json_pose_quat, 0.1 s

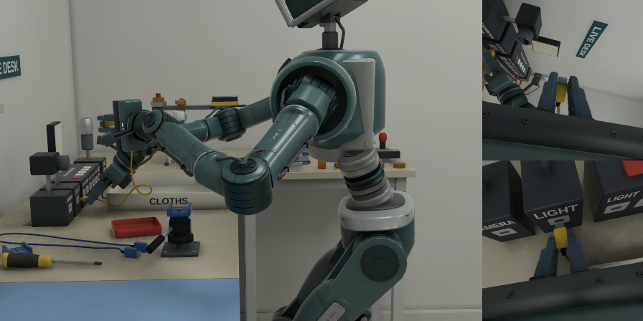R 648 18 43, 68 13 -72, 21 -98 1, 16. L 530 192 264, 83 -55 -5, 5 -2 100, 16. Base. Camera -89 1674 466, 19 -96 -18, -98 -19 -2
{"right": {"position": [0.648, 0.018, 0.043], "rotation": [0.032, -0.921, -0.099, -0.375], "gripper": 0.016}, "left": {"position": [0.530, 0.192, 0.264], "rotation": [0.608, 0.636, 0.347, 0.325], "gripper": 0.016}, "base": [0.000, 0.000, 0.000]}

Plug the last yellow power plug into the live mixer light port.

{"right": {"position": [0.653, 0.019, 0.043], "gripper": 0.000}, "left": {"gripper": 0.000}}
